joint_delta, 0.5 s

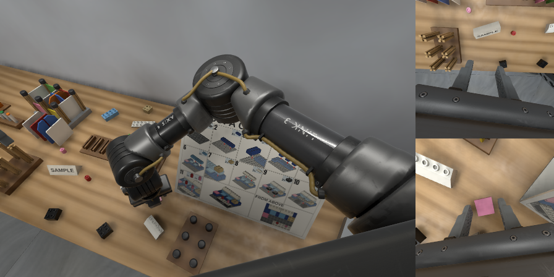R joints 86 -19 -116 92 -67 -18 8, 404 98 19, 22 5 -98, 22 -98 0, 48. L joints 119 47 -125 87 -77 20 -94, 548 439 242, 0 0 -100, -66 -75 0, 42. Torso joints 716. Base. Head -12 52. Camera 124 -15 644, 60 -13 -79, -21 -98 0

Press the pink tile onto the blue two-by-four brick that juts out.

R493500498496502494497500 B500500500
